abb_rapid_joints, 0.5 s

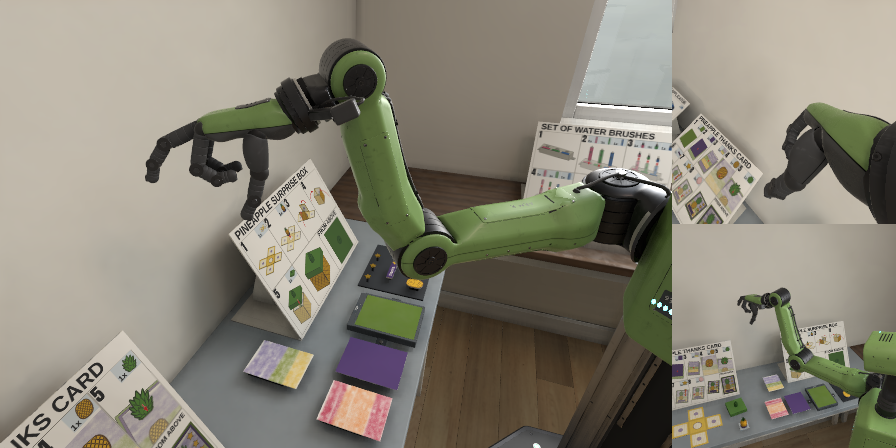R joints 81 15 81 -100 13, 688 -304 498, 45 -1 -89, 82 -39 42, 60, tips 15 -1 124, 20 32 83, 4 117 124, -9 30 78. Torso joints 581. Camera 745 150 728, -38 -76 -53, -89 45 -2
MoveAbsJ [81.3,14.9,81.4,-100.4,13.3], vmax, fine, tool0;
g_MoveTo 60.1;
Set_thumb [14.9,-1.1,124.1];
Set_index [19.6,31.5,83.1];
Set_middle [3.8,116.5,123.7];
Set_ring [-8.8,30.3,78.1];
Set_torso [581.3];

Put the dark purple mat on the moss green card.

MoveAbsJ [62.3,26.4,98.2,-94.0,17.1], vmax, fine, tool0;
g_MoveTo 59.6;
Set_thumb [14.9,-1.0,124.1];
Set_index [19.6,31.6,83.8];
Set_middle [3.9,116.3,123.3];
Set_ring [-8.8,30.2,78.0];
